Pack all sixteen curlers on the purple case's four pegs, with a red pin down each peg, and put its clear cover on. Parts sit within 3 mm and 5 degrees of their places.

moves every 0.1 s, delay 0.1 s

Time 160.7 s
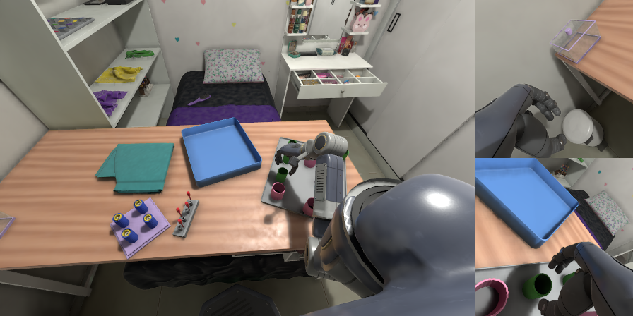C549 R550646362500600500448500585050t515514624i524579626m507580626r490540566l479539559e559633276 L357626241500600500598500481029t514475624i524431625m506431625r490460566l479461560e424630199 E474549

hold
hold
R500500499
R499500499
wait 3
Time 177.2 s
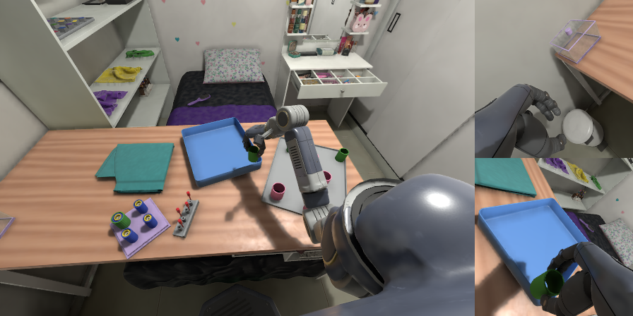C549 R515630367501600500430501572034t515521624i524570625m506570625r490543556l478542551e560625295 L357626241500600500598500481029t514475624i524431625m506431625r490460566l479461560e424630199 E474549

R451500478500491500500e490499506
R451499478500490500500
R451499478500490501500
R450500477500491501500
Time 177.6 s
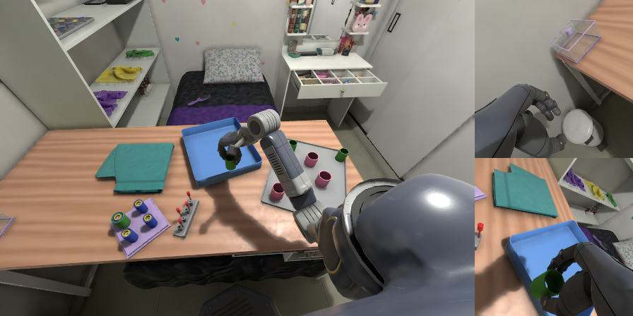C549 R493630358501600500421500561034t515521624i524570625m506570625r490543556l478542551e555625297 L357626241500600500598500481029t514475624i524431625m506431625r490460566l479461560e424630199 E474549

R450500477500491500500
R450499478500491500500
R451499478500491501500
R451499477501491501500
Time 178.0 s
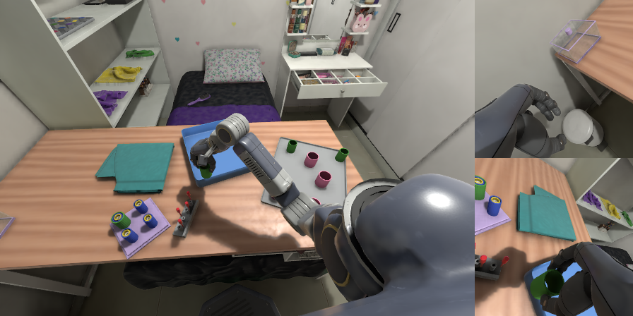C549 R471630348501600500413501549034t515521624i524570625m506570625r490543556l478542551e547623302 L357626241500600500598500481029t514475624i524431625m506431625r490460566l479461560e424630199 E474549

R451499477500490501500e477488514
R451499478500490501500e475486515
R451500478500491500500e472485512
R451500477500491500500
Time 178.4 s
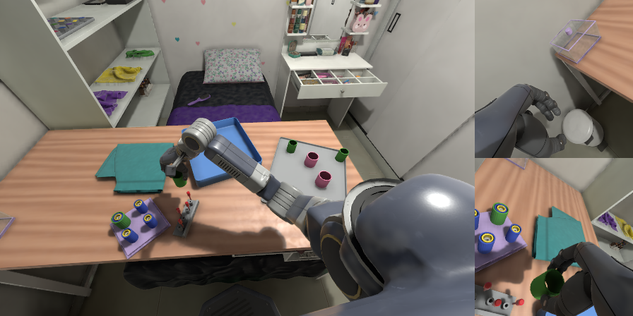C549 R449630338500600500407500536034t515521624i524570625m506570625r490543556l478542551e536618308 L357626241500600500598500481029t514475624i524431625m506431625r490460566l479461560e424630199 E474549

R451499478501491501500
R452499478500491501500
R456503479500492501500t502511499
R463508483500493501500
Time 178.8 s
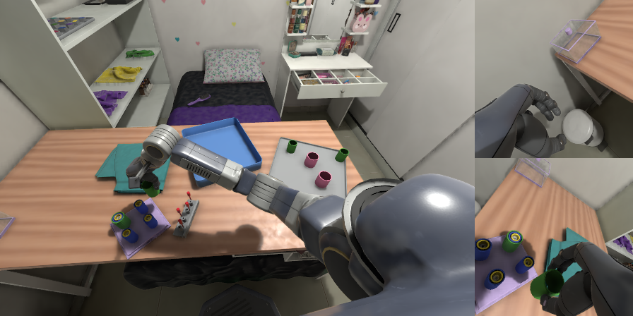C549 R427631329501600500403501523034t515521624i524570625m506570625r490543556l478542551e521611311 L357626241500600500598500481029t514475624i524431625m506431625r490460566l479461560e424630199 E474549

R478512490500495501500
R491512496
hold
R502502500
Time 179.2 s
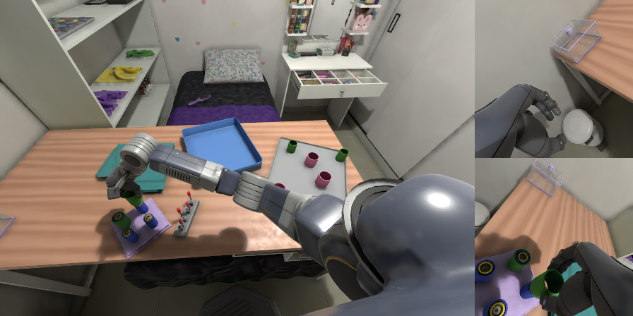C549 R415635324501600500401501515034t516521625i524571625m506570625r490543556l478542551e514608310 L358626241500600500598500481029t514475624i524431625m506431625r490460566l479461560e425630199 E474549

hold
hold
hold
hold
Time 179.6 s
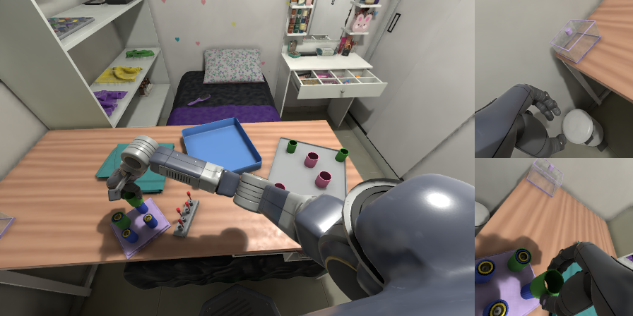C549 R415636324500600500401500515034t516521625i524571625m506570625r490543556l478542551e514609309 L358626241500600500598500481029t514475624i524431625m506431625r490460566l479461560e424630199 E474549

hold
R503499500
hold
hold
R501499499
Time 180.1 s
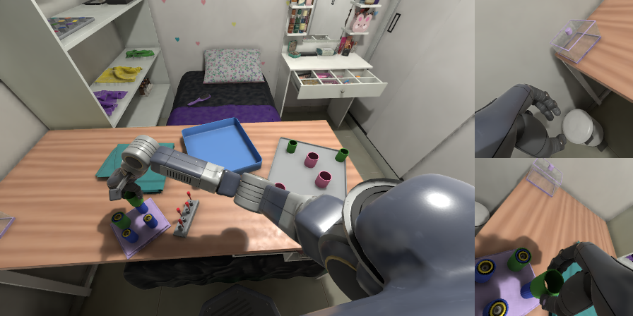C549 R415636324500600500401500516034t516521625i524571625m506570625r490543556l478542551e514609309 L358626241500600500598500481029t514475624i524431625m506431625r490460566l479461560e424630199 E474549

Rt500511498
R501500499
R501502498
R501504498
R501505498
R501507499
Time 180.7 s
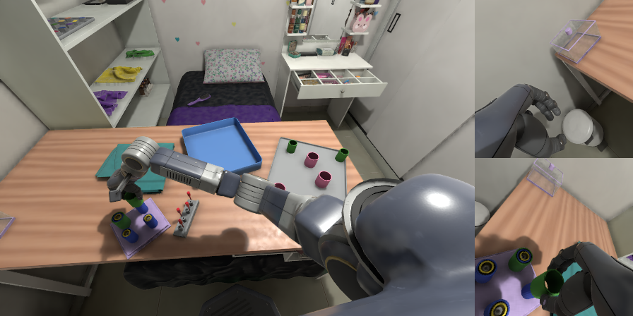C549 R415637323500600500401500516034t515521624i524571625m506570625r490543556l478542551e514609309 L358626241500600500598500481029t514475624i524431625m506431625r490460566l479461560e424630199 E474549

R502511500
R502518500499500500500
R502525501497500500500m500496500
R502526501497500500500
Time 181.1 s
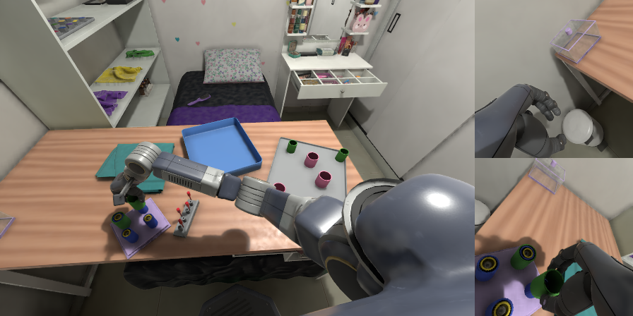C549 R415643323500600499401501516034t515521624i524571625m506570625r490543556l478542551e515611308 L358626241500600500598500481029t514475624i524431625m506431625r490460566l479461560e424630199 E474549

R502520501498500500500
R501511500t500506499i500497499m500498499
R501505499t501500500i500499500m500500499
Rt500498500i500501500m500501499
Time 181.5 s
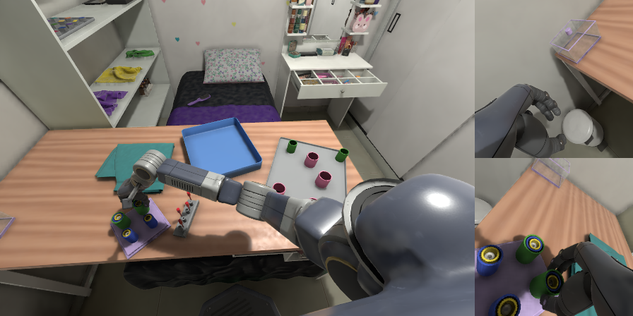C549 R415651324501600496401501515034t515521624i524571625m506571626r490543556l478542551e516613306 L358626241500600500598500481029t514475624i524431625m506431625r490460566l479461560e424630199 E474549

Rt500497500i500503500m500503500
Rt500496500i500504500m500504500
Rt500493500i500508500m500508500r500499502l500499501
Rt500495500i500506500r501496504l501498505
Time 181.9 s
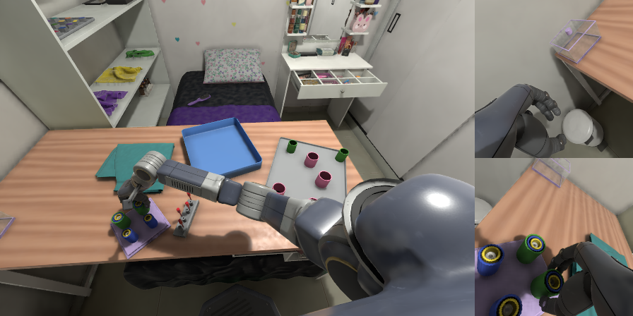C549 R415652324501600496401501515040t515518625i524574625m506573625r490543556l478542551e516613306 L358626241500600500598500481029t514475624i524431625m506431625r490460566l479461560e424630199 E474549

Rr500499505l500499503
Rr500499503l501498505
R501495500r500501505l500500503
R501489500e499495506
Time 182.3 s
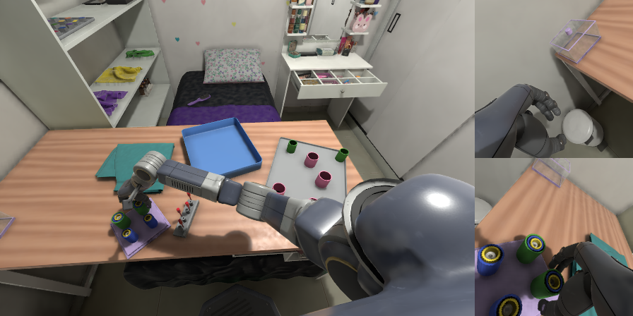C549 R415652324501600496401501515051t515513625i524580625m506580625r490541560l478541555e516613306 L358626241500600500598500481029t514475624i524431625m506431625r490460566l479461560e424630199 E474549

R504480501t500501500l500500502
R509473503r500500502
R518476508500501500500
R530486515500502500500l501500501
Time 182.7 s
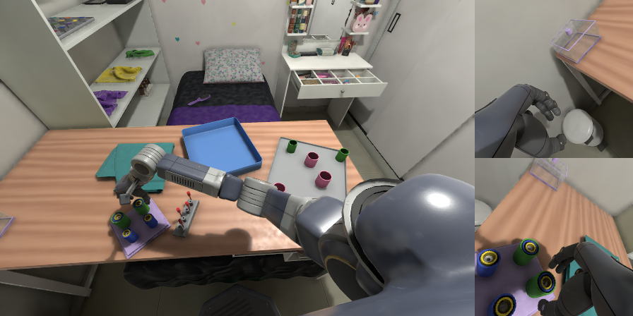C549 R417644324501600496401501515051t515514625i524580625m506580625r490541564l478540558e516611308 L358626241500600500598500481029t514475624i524431625m506431625r490460566l479461560e424630199 E474549

R540494520500504500500r500499501
R546497523500507500500
R548499523500509499500l500499501
R548500524500509499500
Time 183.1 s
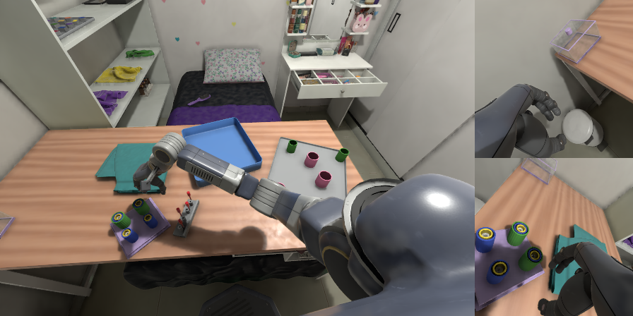C549 R432640333500600496402501522051t515514625i524580625m506580625r490540566l479540559e527616308 L358626241500600500598500481029t514475624i524431625m506431625r490460566l479461560e424630199 E474549

R548500524500509500500e529510494
R548500524500509500500
R548500523500508499500
R548500523500508499500
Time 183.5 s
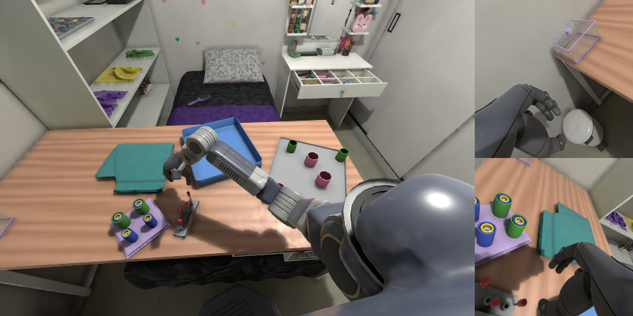C549 R453640343499600497406501535051t515514625i524580625m506580625r490540566l478539560e540621305 L357626241500600500598500481029t514475624i524431625m506431625r490460566l479461560e424630199 E474549

R547499524501509499500
R547499524501509499500
R548499524500509500500
R548500524500509500500
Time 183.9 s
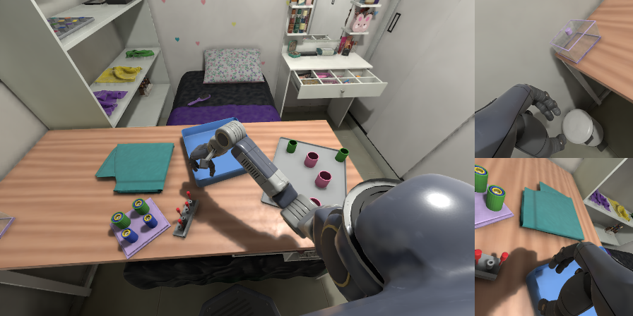C549 R473640354500600497412501547051t515514625i524580625m506580625r490540566l478539560e548624300 L357626241500600500598500481029t514475624i524431625m506431625r490460566l479461560e424630199 E474549

R547500523501508499500
R547499524501508499500e515499498
R548499524500509500500e515497499
R548499524500509500500e513497500
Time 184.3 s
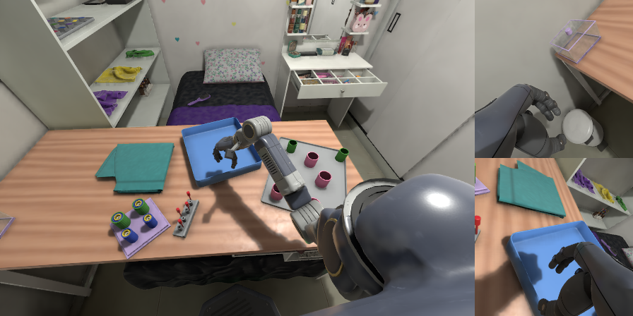C549 R494640365500600498419501558051t515514625i524580625m506580625r490540566l478539560e555625297 L357626241500600500598500481029t514475624i524431625m506431625r490460566l479461560e424630199 E474549

R547500523500509499500e512497501
R547500523501509499500
R547499524501509500500
R547499524501509500500
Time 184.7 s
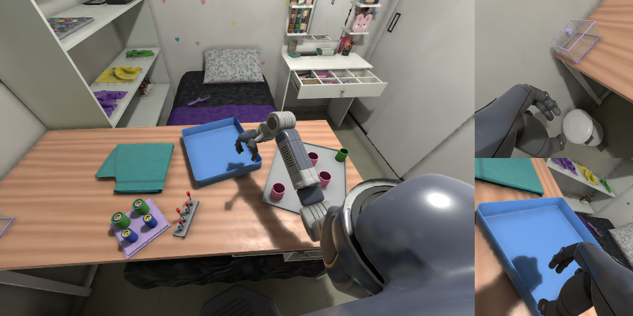C549 R515641375500600498428501569051t515514625i524580625m506580625r490540566l478539560e560624297 L357626241500600500598500481029t514475624i524431625m506431625r490460566l479461560e424630199 E474549

R547500523501509500500
R548499524501509499500
R547499524500508499500
R547499523500508500500
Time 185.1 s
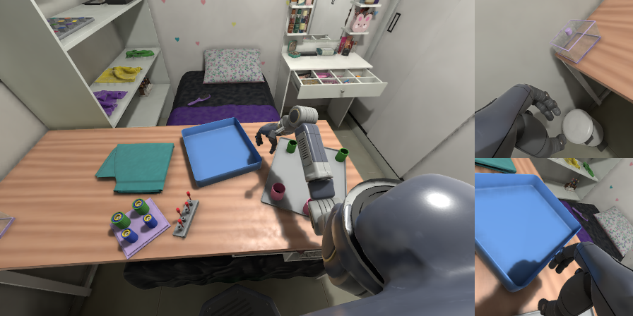C549 R535641386500600499438501578051t515514625i524580625m506580625r490540566l478539560e565621299 L357626241500600500598500481029t514475624i524431625m506431625r490460566l479461560e424630199 E474549

R547499523501509500500e515487510
R547499523501509499500
R544502522501509499500
R539506519501508500500
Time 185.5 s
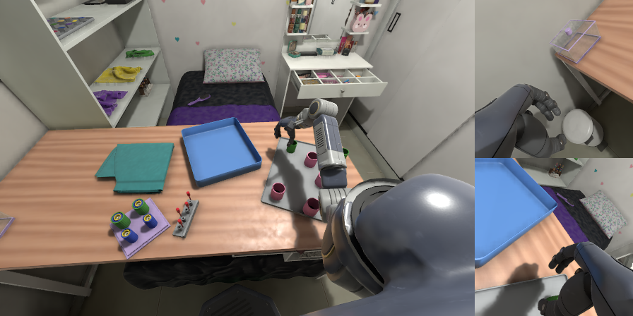C549 R556640397500600499448501586051t515514625i524580625m506580625r490540566l478539560e571615304 L357626241500600500598500481029t514475624i524431625m506431625r490460566l479461560e423630199 E474549

R527510513501505500500
R513511506
R504508501501501499500
hold
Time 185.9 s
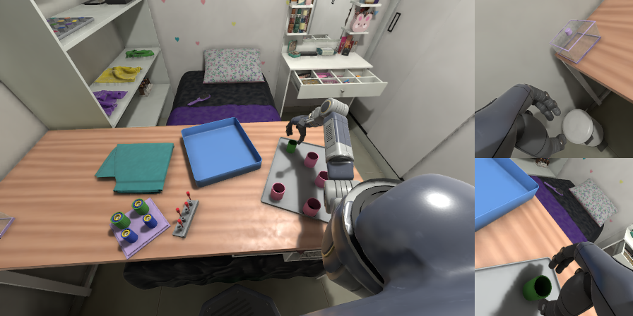C549 R568645403500600500455500589051t515514625i524580625m506580625r490540566l478539560e573611307 L357625241500600500598500481029t514475624i524431625m506431625r490460566l479461560e423630199 E474549

hold
R499499499500500500500
hold
hold
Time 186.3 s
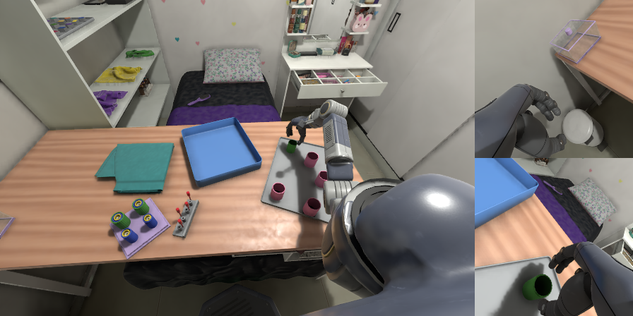C549 R568645404500600500456500590051t515514625i524580625m506580625r490540566l478539560e573612307 L357625241500600500598500481029t514475624i524431625m506431625r490460566l479461560e423630199 E474549

hold
R500499498
R499499498
hold
hold
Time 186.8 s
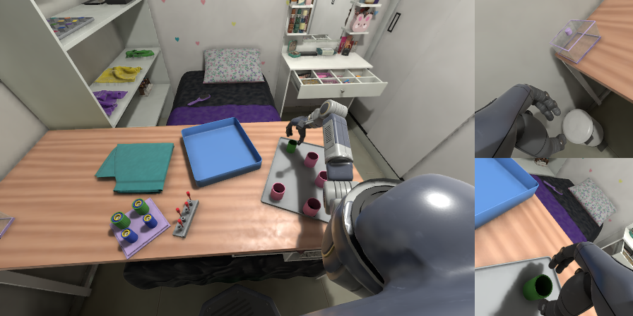C549 R568645403500600500456500590051t515514625i524580625m506580625r490540566l478539560e573612307 L357625241500600500598500481029t514475624i524431625m506431625r490460566l479461560e423630199 E474549

hold
R500503499
R500507499
R500514499
R500517499
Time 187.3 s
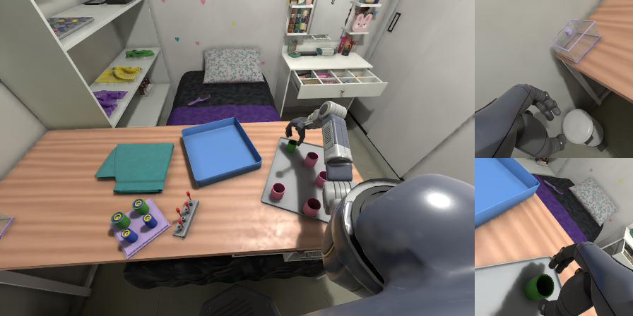C549 R568647403500600500456500590051t515514625i524580625m506580625r490540566l478539560e572612307 L357625241500600500598500481029t514475624i524431625m506431625r490460566l479461560e423630199 E474549

R500515499
R500510499t500504500i500496500m500496500
R500505499t500511500i500489500m500489500
R500502499t500505500i500498500m500498500
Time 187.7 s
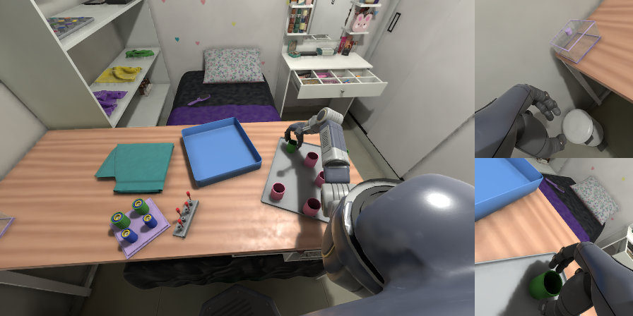C549 R568654403500600500456500590050t515514625i524579625m506579625r490540566l478539560e571614306 L357625241500600500598500481029t514475624i524431625m506431625r490460566l479461560e423630199 E474549

Ri500498500m500498500
R500500499t500500499i500498500m500499500
Rt500505499i499494499m500495499r500500499l501500499
Rt500510498i499493499m500494499r500500497l501500497
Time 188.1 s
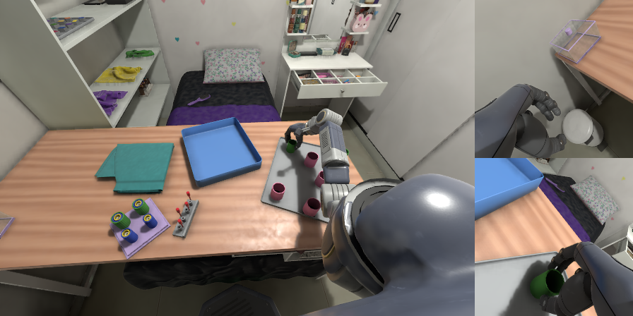C549 R568654404500600500456500590039t515520624i524574626m506574625r490540566l478539560e571614306 L357625241500600500598500481029t514475624i524431625m506431625r490460566l479461560e423630199 E474549

Rt500499500i500499500m500499500r500500501l501500500
Rt500504500i500498500m500499500r500500501
R500498499t501508499i500495499m500496499r500501498l500501499
R500492499t501512498i499494499r500500497l500500497
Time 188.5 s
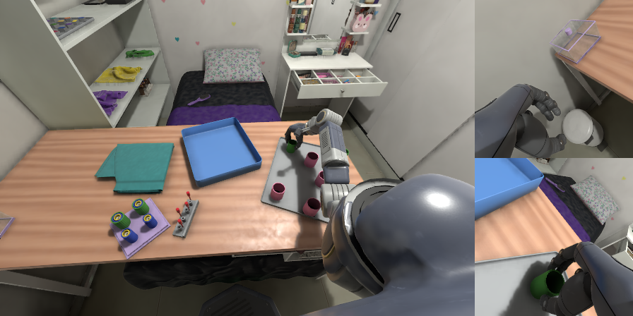C549 R568654404500600500456500590036t515521624i524571626m506572625r490540566l479539559e571614306 L357625241500600500598500481029t514475624i524431625m506431625r490460566l479461560e423630199 E474549

R500484499m500495499r500500497
R501470499t501512498i499493499m500494499r500500497l501500498
R499458498t501511498l501501498
R493455494m500494498r500500497l501501498
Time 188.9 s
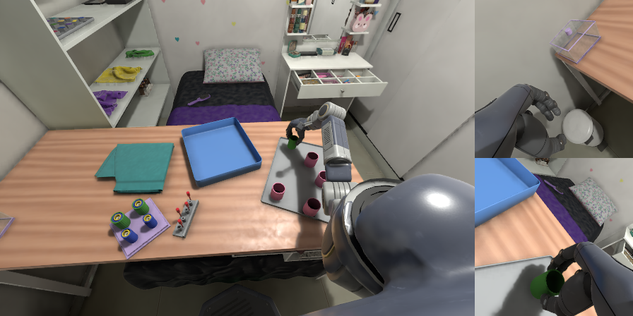C549 R568645403500600500456500590034t515522624i524571626m506571625r490540562l479539556e572613307 L357625241500600500598500481029t514475624i524431625m506431625r490460566l479461560e423630199 E474549

R485460488r500500497l500500498e504496501
R472473480500498500500
R461487473500496500500r500501497l500500498
R455496469499493500500
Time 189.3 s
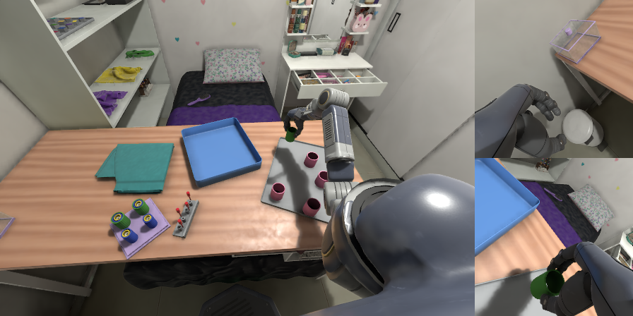C549 R558631397500600501454500589034t515522624i524570626m506571625r491540559l479540553e573612307 L357626241500600500598500481029t514475624i524431625m506431625r490460566l479461560e423630199 E474549

R454498467499491500500
R454499467500489501500r499501499l500501499
R454500467500489501500
R455500468499489500500e491510490
